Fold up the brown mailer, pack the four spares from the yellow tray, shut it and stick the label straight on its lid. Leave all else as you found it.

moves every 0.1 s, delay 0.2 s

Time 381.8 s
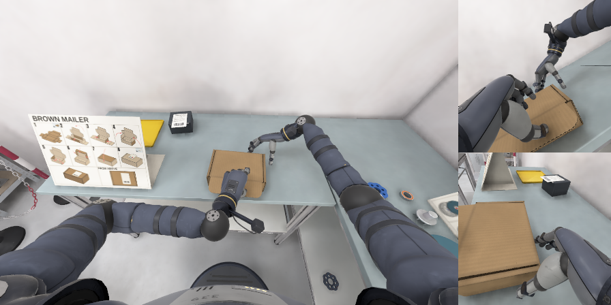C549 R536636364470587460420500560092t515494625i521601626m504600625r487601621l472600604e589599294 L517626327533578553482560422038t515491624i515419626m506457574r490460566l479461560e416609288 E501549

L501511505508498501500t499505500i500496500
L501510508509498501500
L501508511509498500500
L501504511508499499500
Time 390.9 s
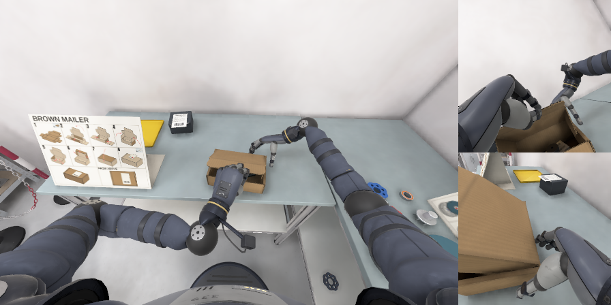C549 R537636362469587461423500563092t515494625i521600626m504600625r487601621l472600604e591601291 L515605321546555570488582444000t515459623i518450625m506456568r490459561l478460555e410607287 E501549

L500509502502500500500t500494499r500501501
Ri501498500 L500509502502500499500i500507498m500500501l500501501
L500509502502500499500
Ri502497500 L500509503502500500500t501493498
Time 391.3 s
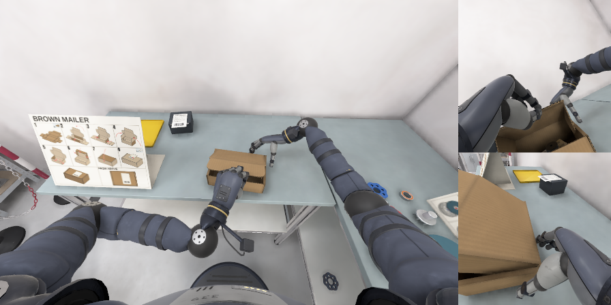C549 R537636362468587462423500564092t515494625i520601625m504600625r487601621l472600604e591601291 L515608321547552571489583446000t515459623i518449625m506456570r490459562l479460556e409607286 E501549

L500509503502500500500i501507498
L500508503503500500500
Ri502497501 L500508504503500500500t501493498
L501508505503499499500
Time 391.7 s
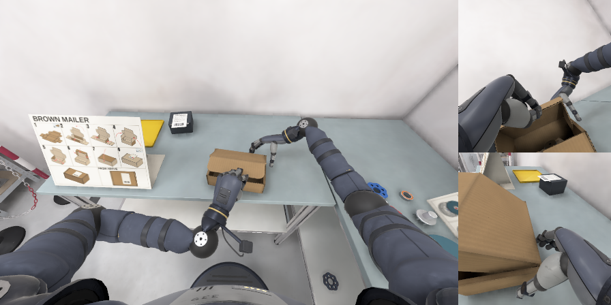C549 R537636362468587461423500564092t515494625i520601625m504600625r487601621l472600604e591601291 L515612321547549573489586450000t515458624i517451625m506456571r490460562l478461557e409608284 E501549

L501508505503499499500
Ri502496502 L501507505503500499500
L501506505503500500500
Ri503496501 L501505504502500500500
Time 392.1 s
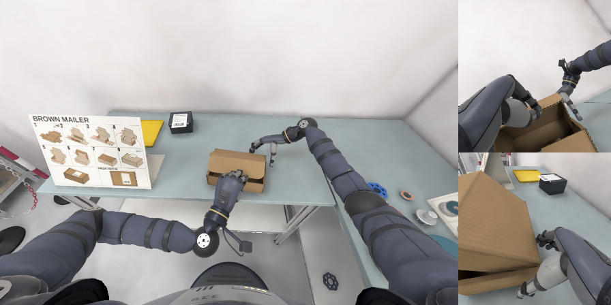C549 R537636362468587461423500564092t515494625i520601625m504600625r487601621l472600604e591601291 L515614323548546575490588453000t515458624i517451625m506456571r490460562l478461557e409609283 E501549

L500504503501500500500
Ri503496501 Le501498504
L500501502
hold
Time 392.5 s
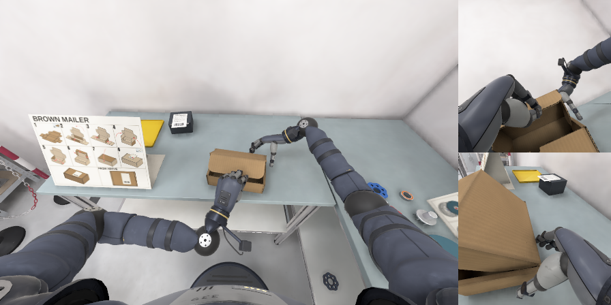C549 R537636362468587462423500564092t515494625i521601625m504600625r487601621l472600604e591601291 L515616324548544576491589455000t515458624i517451625m506456571r490460562l478461557e409609284 E501549

Ri502495501
hold
hold
L501502503502500500500
L501504504503500499500
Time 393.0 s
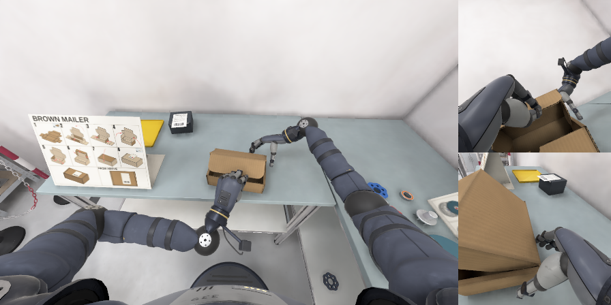C549 R537636362468587462423500564092t515494625i521600625m504600625r487601621l472600604e591601291 L515616324548543576491589456000t515458624i517451625m506456571r490460562l478461557e410609284 E501549

L501507506504500499500
Ri501495501 L502509508506500499500
L502509510506500499500
L502508511505500499500
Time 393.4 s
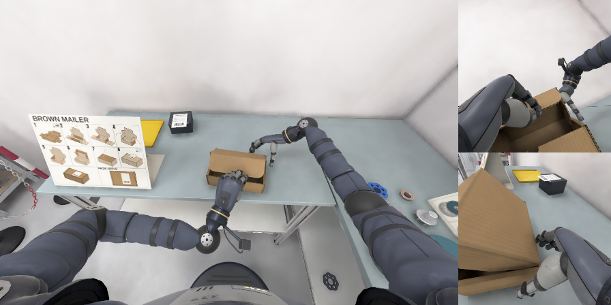C549 R537636362468587462423500564091t515494625i521600625m504600625r487601621l472600604e591601291 L516618327549537579492592463000t514459624i517450625m506456571r490460562l478461557e411609284 E501549

L502506512504500499500
L502504513504499499500
L502503514t502491497i501508497
L502503514502500500500t502489497i501509497
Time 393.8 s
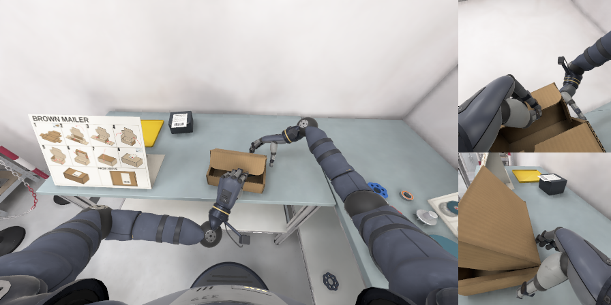C549 R537636362468587462423500564091t515494625i521600625m504600625r487601621l472600604e591601291 L517620332549531582493595468000t513459624i517450625m506456571r490460562l478461557e413610285 E501549

Ri502496501 L502502513501500500500t503488496i502511496m500500499
L502501513t503487496i502512495l500499499
L503500513499500500500t503490497i501510497r500499499
L503500512t503489497e504495507
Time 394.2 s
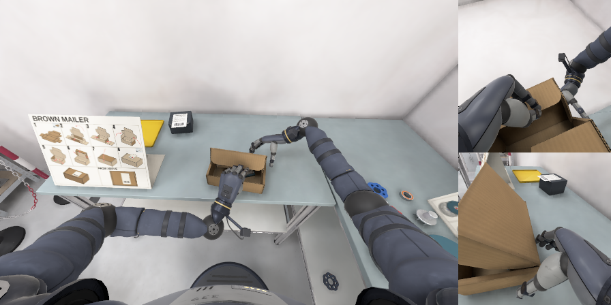C549 R537636362468587462423500564091t515494625i521599625m504600625r487601621l472600604e591601291 L518621337549530582494595469000t513459624i518450625m506456570r490460562l478460556e414609287 E501549

L502500509t503484494i502515494l501500500
Ri501497501 L500500505t502496500i500501500r500500501
L500500502499500500500t502498500i499498501m500500502r500501502l501501502
Lt501499500m500500503r500501503l500501503
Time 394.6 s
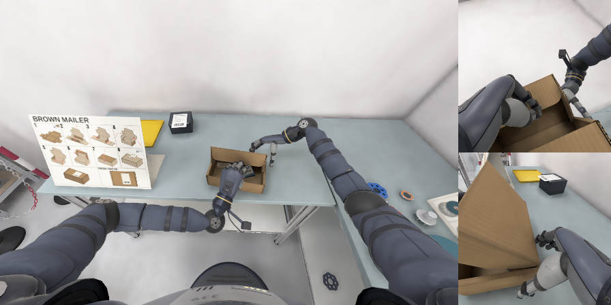C549 R537636362468587461423500564091t515494625i522599626m504600625r487601621l472600604e591601291 L518621340549531582493595468000t513459625i520450625m506456570r490459562l479460556e415608289 E501549

Lt502496498i499502499
Ri501498500 L500500501t502495498i500504499m500500501r500500501l500500501
Ri500498500 Lt502494498i501505498m500500498r500500498l500499498
Lm500500497
Ri500499500 Lt502495498m500500497r500500497l501499498
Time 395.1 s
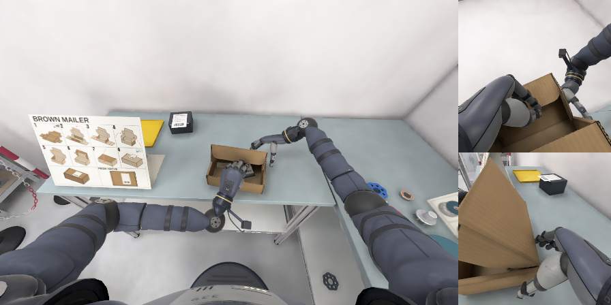C549 R537636362468587461423500564091t515494625i522599626m504600625r487601621l472600604e591601291 L518621340549531581493594468000t513459624i517448626m506456572r490460565l479461559e415608289 E501549

Li500504499m500500498r500499498l501500498
hold
Lm500500499l500500499
hold
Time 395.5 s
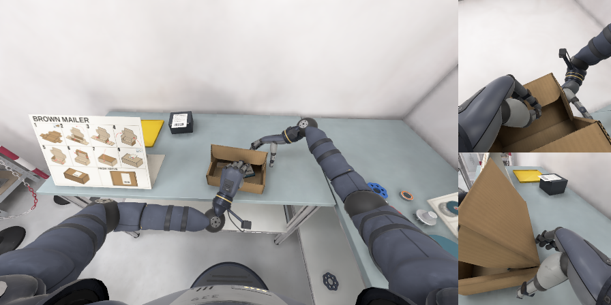C549 R537636362469587461423500563091t515494625i521599625m504600625r487601621l472600604e591601291 L518621340549531581493594468000t513458624i518448626m506456569r490459561l479460556e415608289 E501549

Ri501499501 Lt502496499i501503499
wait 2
Ri501499500 Lt501498499i499499500m500500501
Lt501498499i499498500m500500502r500500502l500500502
Ri501500500 Lt501498499m500500503r500501503
Li500498500m500500503l500501503
Lt501496499
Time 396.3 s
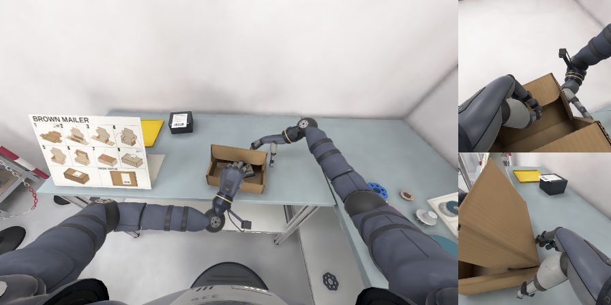C549 R537636362468587461423500563091t515494625i521600625m504600625r487601621l472600604e591601291 L518621340549531581493594468000t513461624i518450625m506456570r490459563l479460557e415608289 E501549

Li500499500
Ll501500500
Li500498500
Lt501497499
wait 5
Ri502500500 Lm500500499l500500499
Lr500500499
hold
hold
hold
hold
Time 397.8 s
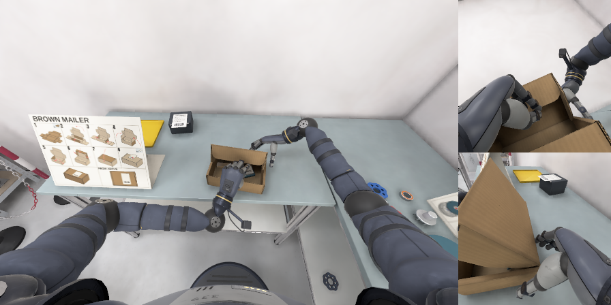C549 R537636362469587461423500563091t515494625i521600625m504600625r487601621l472600604e591601291 L518621340549531581493594468000t513461624i518451625m506456571r490460563l479461557e415608289 E501549

Ri501499500
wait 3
Ri500500499
hold
hold
Ri500500501
hold
hold
Ri501499501
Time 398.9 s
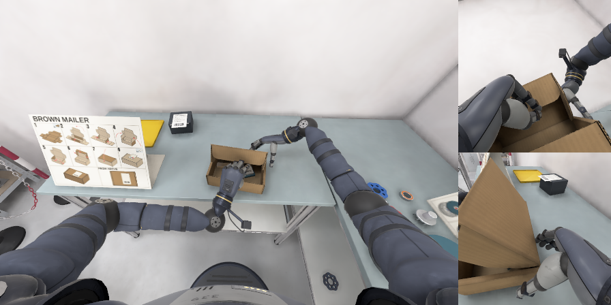C549 R537636362469587461423500563092t515494625i521601625m504600625r487601621l472600604e591601291 L518621340549531581493594468000t513461624i518451625m506456571r490460563l479461557e415608289 E501549

Li500497500
Ri501498500 Lt501497498
hold
Lt501496498i500498500
Lt501495499i500499500m500500499r500499499l500499499
L500500500m500500498r499499498
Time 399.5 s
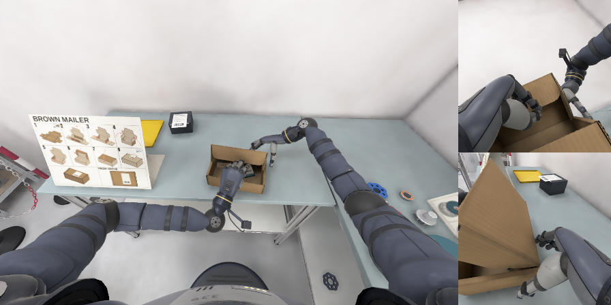C549 R537636362469587461423500563092t515494625i521600625m504600625r487601621l472600604e591601291 L518621340549531581493594468000t513461623i518451625m506456571r490460563l479461557e415608289 E501549

L500499498m500500498l500499498
L499498495499501500500m500500498
L498496491497501501500t501496498i500498500r500500499
L497495488496500501500
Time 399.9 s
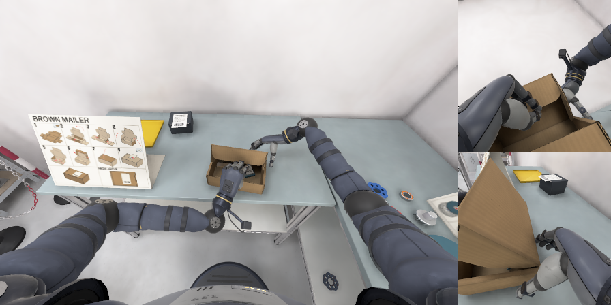C549 R537636362469587461423500563092t515494625i521600625m504600625r487601621l472600604e591601291 L518621338550532581493594467000t512461624i519451625m506456569r490459561l478460555e415608288 E501549

Ri500498501 L497495486494500501500
L498496486491500502500
L498496487488500503500
L498495487487500503500e494496501
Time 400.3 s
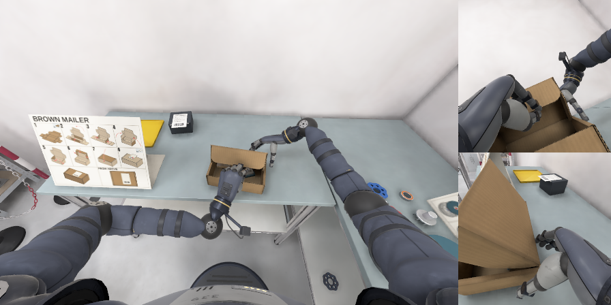C549 R537636362469587461423500563092t515494625i521600625m504600625r487601621l472600604e591601291 L517619332548543576490589456000t512461623i519451625m506456568r490459561l478460555e411608286 E501549

L498494489487500503500
L498494491488500503500
L499494493491500502500i500498500
L499495496494500501500t501497499i501497500
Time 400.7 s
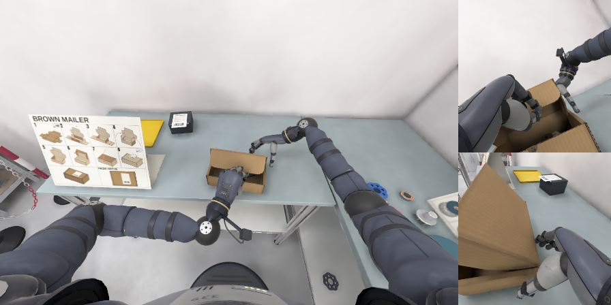C549 R537636362468587461423500563091t515494625i521600626m504600625r487601621l472600604e591601291 L516617328546557568487580441000t512461623i519451625m506456568r490459561l478460555e409606286 E501549

L499496498496500501500t501500500i501494501m500500502r500500501l500501501
L500496500498499502500t501505500i500489502m500500504r500501503l500500502
L501495502498499502500t501509500i499485502m500500505r500502503l500500503
L501494503497499502500t501506500i499489501m500500504r500501503l500500502
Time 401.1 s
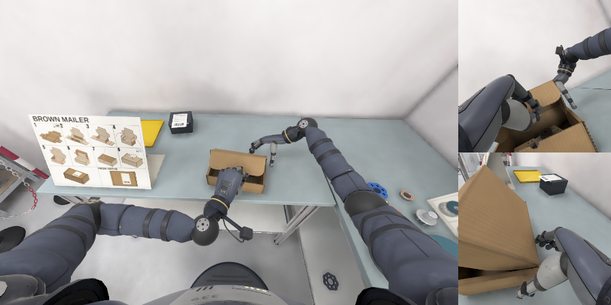C549 R537636362469587461423500563091t515494625i521600626m504600625r487601621l472600604e591601291 L515616326545563564486575436000t513462623i519449626m506456570r490460562l478460556e409606287 E501549

L501494503497499503500t500506501i498488501r500500502l500500502
Ri501499500 L501494503497499503500t500503501i498494499
L501494503497499503500t501503501i498495499r500499501l501500501
L501494503497499502500t501504500i498497498
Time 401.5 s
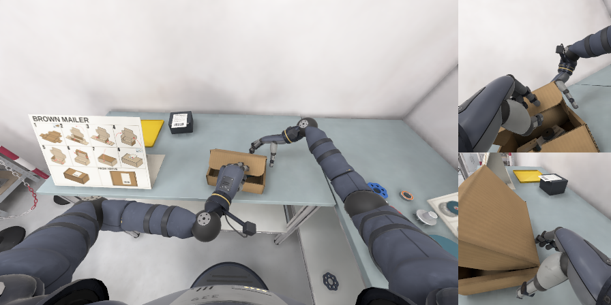C549 R537636362469587461423500563091t515494625i521600626m504600625r487601621l472600604e591601291 L516613328541568561483571432009t513471624i517436627m506457574r490460565l478460559e411605290 E501549

L501494503497499502500t501503500i499497499l501501501
L502495503497499503500t501504500i499495500
L502495503497499503500
L501496503497499503500t500504500i499495500
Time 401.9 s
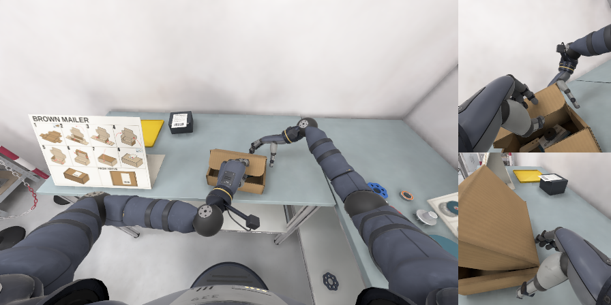C549 R537636362469587461423500563091t515494625i522600625m504600625r487601621l472600604e591601291 L516611329538572559482568429014t514474624i516433626m507456574r490460566l479461560e413603292 E501549

L501496503497500502500e504494508
Ri499500500 L501496504497500502500t500505500i500495499e504493509
L501497504497499502500i500497500e505495507
L501497504497499502500t500505500i500495500e505496505
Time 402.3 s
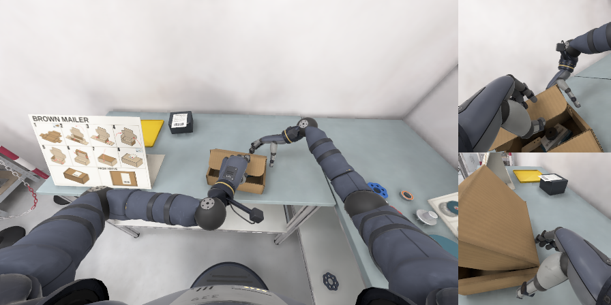C549 R537636362469587461423500563091t515494625i521600625m504600625r487601621l472600604e591601291 L517609331534576555480563425022t515479624i515427625m507456574r490460566l479461560e415601296 E501549

L502497504497500503500
L502497504497500503500t500505500i500495500
L501497504497500502500i500497500
L501497504497499502500t501505500i500496500
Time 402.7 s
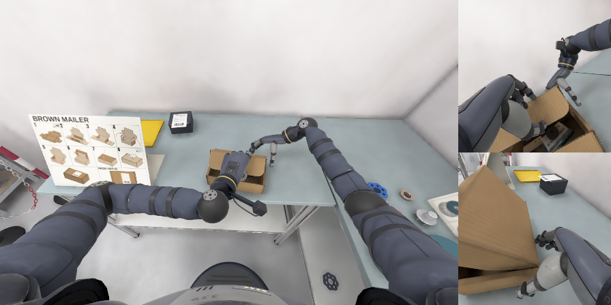C549 R537636362469587461422500563091t515494625i521600625m504600625r487601621l472600604e591601291 L517608332531579552478559423028t514483624i515422626m507456574r490460566l479461560e417599298 E501549

L501498504497499503500i500498500
L502498504497500502500t500504501i500497500
L502497504497500502500
L501498503t500502500
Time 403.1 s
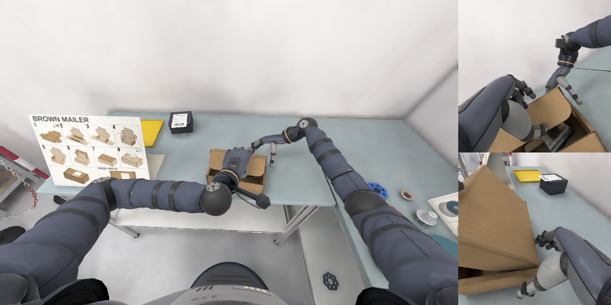C549 R537636362469587461422500563091t515494625i521600625m504600625r487601621l472600604e591601291 L518608334528583548477554419036t515489624i515418626m507456574r490460566l479461560e419598300 E501549

L500499502499500501500
hold
hold
L500500501498500501500t500498500i500501500
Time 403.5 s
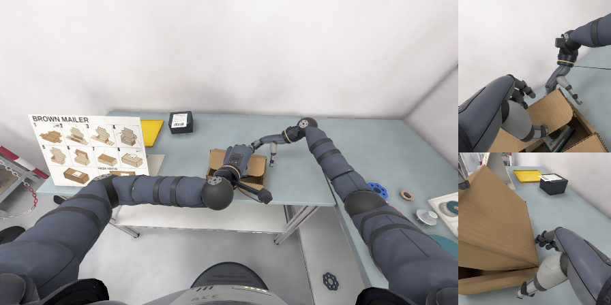C549 R537636362469587461422500563091t515494625i521600625m504600625r487601621l472600604e591601291 L518607335527584547476553419038t515490624i515417626m507456574r490460566l479461560e420597301 E501549

L501499503494500502500t500494500i500504500
L502498506490500504500t501480498i502518498m500500498r500500498l500500498
L503498507488500506500t500495500i500505500m499500500r500500501l500500499
L503497506487500506500t500502500i500498500r500500501l500500501
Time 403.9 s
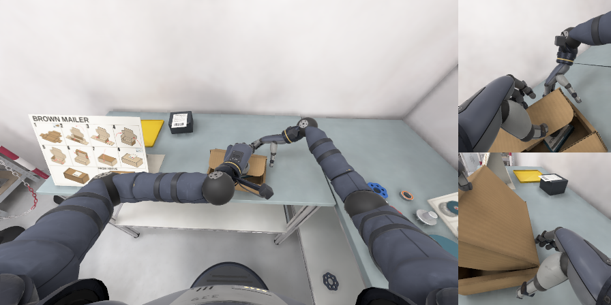C549 R537636362469587461422500563091t515494625i521600625m504600625r487601621l472600604e591601291 L518607337523590537474542413021t515479624i516428625m506456573r490460565l479461559e422595303 E501549

L502498506488499505500m500500501l500500501e510487511
L502502505492499503500
L501506504496500501500t500501500i499500500
L500508501502500500500t500499500i500501500
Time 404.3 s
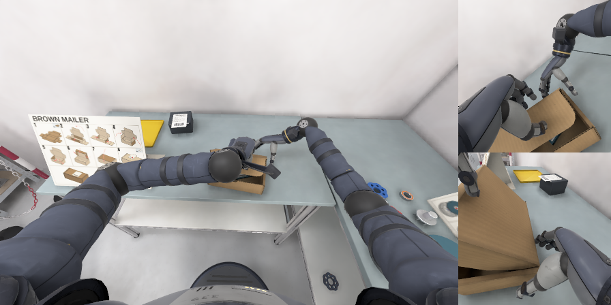C549 R537636362469587461422500563091t515494625i521600625m504600625r487601621l472600604e591601291 L519607338517596524472528408030t515484624i515422625m506456574r490460566l479461560e426590308 E501549

L499509499508500498500t500498500i500503500
L499511497512500496500t500491499i501507499m500500499r500500499l500500499
L498512497514500495500t501481497i502517497m500500497r500500497l500500497
L498512497515500495500t502469492i503528492l501500497
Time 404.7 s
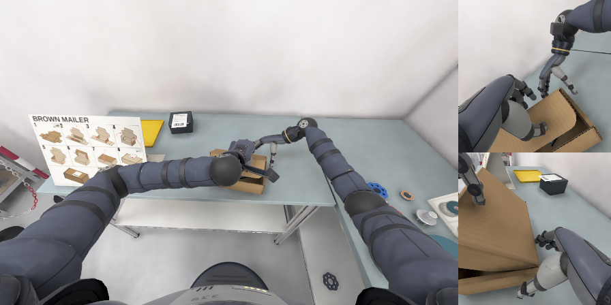C549 R537636362469587461422500563091t515494625i520600625m504600625r487601621l472600604e591601291 L519612338520591535474540412025t515482624i516427625m506456574r490460566l478461559e424594305 E501549

Ri501500500 L499512497516500496500t503467489i504529489m500500497r500500497
L499512498516500496500t502480494i502516495m500500497r500500497l501499498e492513487
L500511500515500495500t501489497i501508498r500500498l500500498e493511488
L500510501512500496500t499499500i499501500m500500501r500500501l500501500e495509490
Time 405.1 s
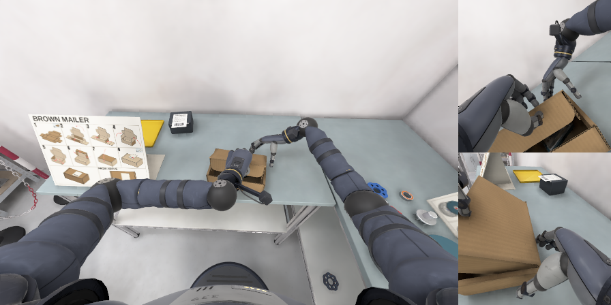C549 R537636362468587461423500563092t515494625i520602625m504600625r487601621l472600604e591601291 L519616338526579555477561424000t517464621i518443621m506456569r490460562l479460556e420600299 E501549

L499509503509500497500t499504500i499497500l500501501
Ri503496502 L499506504t499504500
Ri504495502 L499504503502500500500i500497500
Ri504494502 L500502503
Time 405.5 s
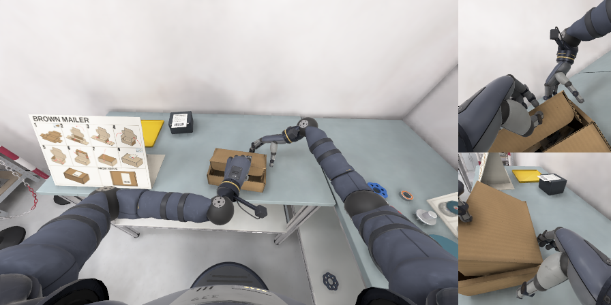C549 R537636362468587462423500564093t515494625i519604625m504600625r487601621l472600604e591601291 L519618338529572563479569431005t517468621i517441622m506456571r490460563l479461556e418603295 E501549

Ri504494502
Ri504493502 L500501502500499500500
L500502502
Ri504493501 L499503501
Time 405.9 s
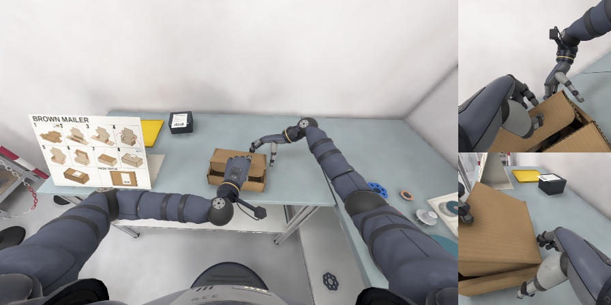C549 R537636362468587462423500564093t515494625i520603625m504600625r487601621l472600604e591601291 L519618338529571564479570431006t517469621i517440622m506456571r490460563l479461557e418604295 E501549

Ri504492501 L499505500
L499508499t499502501i500497501
L499509498t499503501i500496501
L499510498498500501500
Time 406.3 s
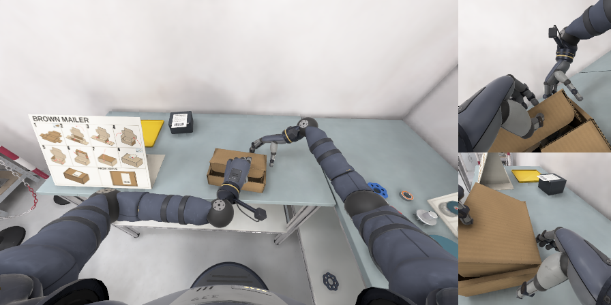C549 R537636362468587462423500564091t515494625i521600625m504600625r487601621l472600604e591601291 L518621337529571564479570431009t517471622i517438622m506456571r490460563l479461557e418605294 E501549

L499510497494500503500t499502500i499498500
L499509497489500504500i499500500
L499508498486500505500t499501500i500501500e503493508
Ri501497501 L499507498484500506500e505491511
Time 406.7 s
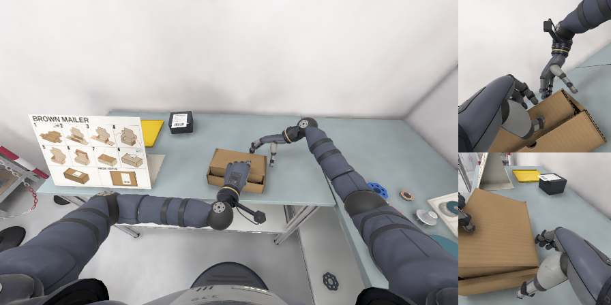C549 R537636362469587462423500564090t515494625i522597625m504600625r487601621l472600604e591601291 L518625335526580555476560424014t516475622i516435623m506456571r490460563l479461557e418605293 E501549

Ri501498501 L499507498482500506500e506492510
Ri501499501 L500507498482500506500t500497500e507493509
Ri500500501 L500508498483500506500t500497500e508492509
Ri500501500 L500508499483500506500
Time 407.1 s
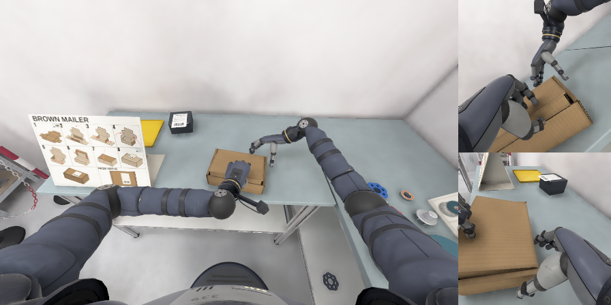C549 R537636362469587461423500563090t515494625i523596626m504600625r487601621l472600604e591601291 L517628333519592535472540412014t515475622i517435623m506456571r490460563l479461557e420602297 E501549

Ri499502500 L500507500485500505500t501498499i500502499
Ri499502499 L500507501489500504500
Ri499502499 L500507501494500502500
L500507501
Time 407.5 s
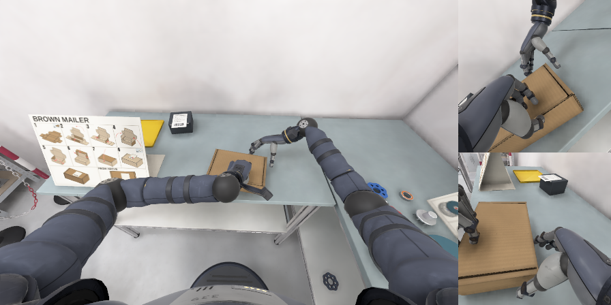C549 R537636362469587461422500563091t515494625i522598627m504600625r487601621l472600604e591601291 L517632332512598514470517406011t516473622i517436622m506456571r490460563l479461557e423599301 E501549

Ri500506498 L500506501i500502500
Ri500507497 Lt500498500
Ri500508497 L500506500499500501500
Ri500504498 Lt500497500
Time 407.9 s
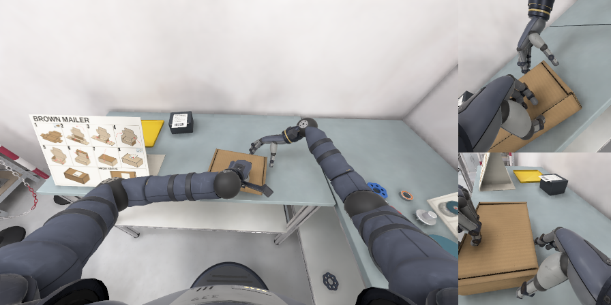C549 R537636362469587461422500563091t515494625i521599626m504600625r487601621l472600604e591601292 L518633333512598513470517406012t516474622i517437622m506456571r490460563l479461557e423600301 E501549

Ri500502499
Ri500501499 Lt500496500
Lt500496499
hold
Ri500504498 Lt500496499i500501501
Ri501505497
Ri501506497
Ri500503498
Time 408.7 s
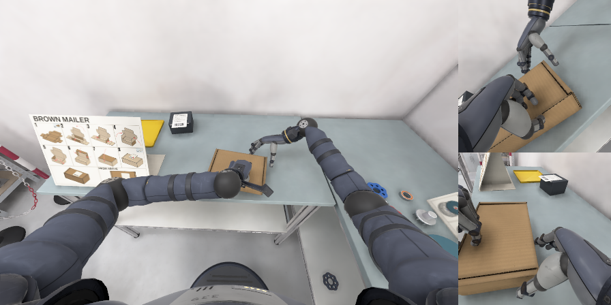C549 R537636362469587461422500563091t515494625i521599626m504600625r487601621l472600604e591601292 L518633333512598513470516406012t516473622i517436622m506456571r490460563l479461557e424600301 E501549

Ri500501500 Lt499496499
Ri500498501
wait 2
Lt499496500
Lt500496500
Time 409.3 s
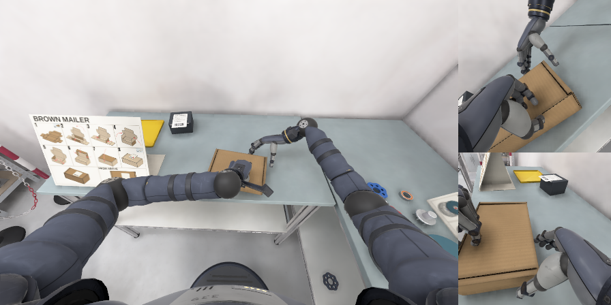C549 R537636362469587461422500563091t515494625i521600625m504600625r487601621l472600604e591601292 L518633333512598513470516406012t516473623i517436622m506456571r490460563l479461557e424600301 E501549

hold
Li501500500
hold
Lt500497499
Lt499497500
Li500501501
hold
hold
hold
Lt500497499
hold
Lt500498499
Lt499498499
hold
Li499500500
hold
hold
hold
L499506500
Lt500497500i500499501
Li501500501
Lt501497500
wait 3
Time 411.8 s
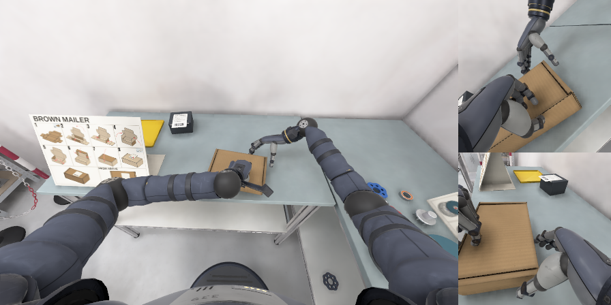C549 R537636362469587461422500563091t515494625i521600625m504600625r487601621l472600604e591601292 L518633333512598513470516406012t515473623i516436622m506456571r490460563l479461557e423600301 E501549

Lt500498499
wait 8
Li499499500
Lt499497500
hold
hold
hold
Li500500501
hold
hold
Lt500498500
Li501500501
hold
Lt501499499
hold
Lt500499499
hold
hold
Li499500500
hold
hold
Lt500498500
hold
Lt500497500i500500501
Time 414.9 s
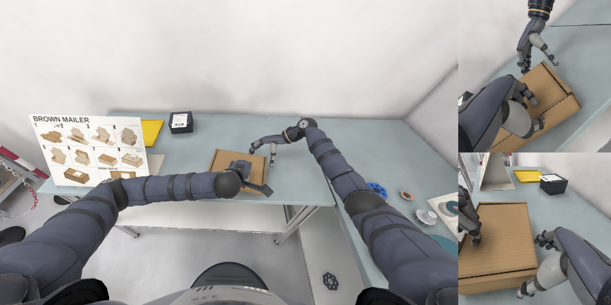C549 R537636362469587461422500563091t515494625i521600625m504600625r487601621l472600604e591601292 L518633333512598513470516406012t516473623i516436622m506456571r490460563l479461557e423600301 E501549

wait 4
R502500504 L500505500
R504499508 L500504500
R510495509 L499502500t499507501i500489503m500500502r500500501l500500501
R518490507 L499500500t499511501i499484503r500500502l500500502
R529482502 L500497499t499513501i499480503m500500502
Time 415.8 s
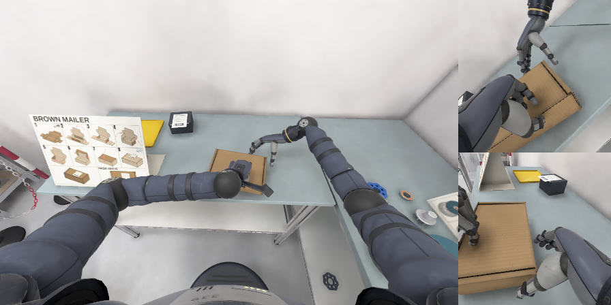C549 R539635364469587461422500563091t515494625i521600625m504600625r487601621l472600604e591599293 L517632332512598513470516406013t516474623i517435623m506456571r490460563l479461557e424599301 E501549

R535477497 L500494499t500508501i499482501m500500502r500500502l500500502
R533477496 L498487497i499495500
R525483496 L495482496t500501500i499503499
R513490498 L493478496i500506500e495490506
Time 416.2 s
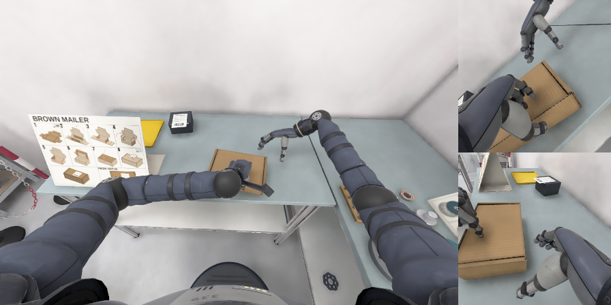C549 R551627364469587462423500563091t515494625i521600625m504600625r487601621l472600604e598595292 L517630332511599512470515406035t515486624i515415626m506457574r490460566l478461559e423599301 E501549

L491478498i500504500e495488507
L494485499
L498493500
hold
